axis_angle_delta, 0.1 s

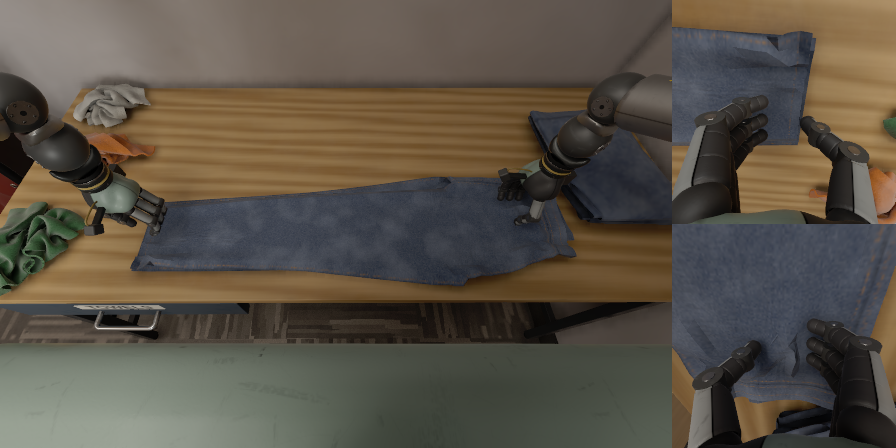R 519 -441 810, -1 1 -100, 100 -1 -1, 53, tips 0 -36 145, 23 34 147, 0 34 147, -23 34 147. L 452 430 854, 0 0 -100, 0 100 0, 37, tips 0 28 145, 23 -26 146, 0 -27 146, -23 -27 146. Base. Head 0 60. Camera 121 0 1429, 49 0 -87, 0 -100 0

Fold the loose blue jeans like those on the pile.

right position: -0.4 0.3 -0.4; gripper: 5.3; thumb: 0.0 0.0 0.0; index: 0.0 0.0 0.0; middle: 0.0 0.0 0.0; ring: 0.0 0.0 -0.1
left gripper: 3.7; thumb: 0.0 0.0 0.0; index: 0.0 -0.1 0.0; middle: 0.0 0.0 0.0; ring: 0.0 0.0 0.0
base: 0.0 0.0 0.0
